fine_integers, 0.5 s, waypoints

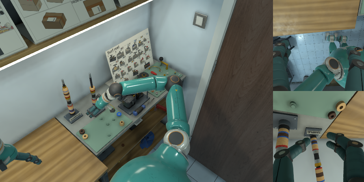R 581 -89 132, 45 43 -78, -52 84 16, 37, tips 0 -27 146, 12 27 147, -12 26 146. L 292 328 396, 0 0 -100, 0 -100 0, 126, tips 0 75 145, 12 -74 147, -12 -74 147. Base. Camera -176 228 1058, 55 -46 -70, -64 -77 1
58119,-8854,13180,-6261,24405,4330,3652,0,-2734,14573,1151,2659,14705,-1152,2597,14649,29223,32761,39628,-31411,0,-7,12610,0,7514,14544,1152,-7407,14654,-1151,-7407,14654,0,0,0

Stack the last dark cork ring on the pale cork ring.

57799,-429,6046,-4657,24653,3775,3629,0,-2655,14574,1152,2699,14698,-1152,2573,14655,29261,32774,39612,-31418,0,-10,12610,0,7514,14544,1151,-7407,14654,-1152,-7407,14654,-3,-3,0
